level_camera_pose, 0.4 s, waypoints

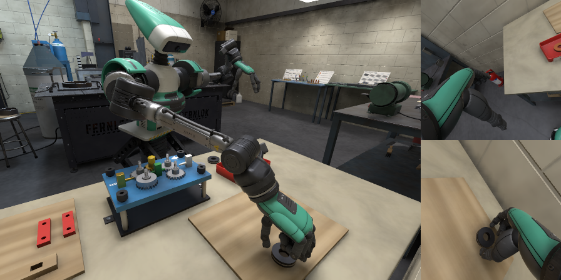R 161 351 305, 0 100 0, 91 0 -42, 36, tips 15 12 125, 16 82 126, 6 44 74, -10 40 66, -21 39 59. L 172 131 1026, 1 100 0, -87 1 49, 96, tips 15 12 123, 21 -106 124, 4 -106 125, -13 -107 122, -28 -104 102. Base. Camera 383, 1 36 93, 100 -3 0
R540588326500600500591500458036t500500500i500500500m500500500r500500500l500500500 L543533507501600500413501549096t500500500i500500500m500500500r500500500l500500500 B500500500

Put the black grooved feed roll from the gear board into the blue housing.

R540590326500600500591500459036 L543533507500600500413500549096
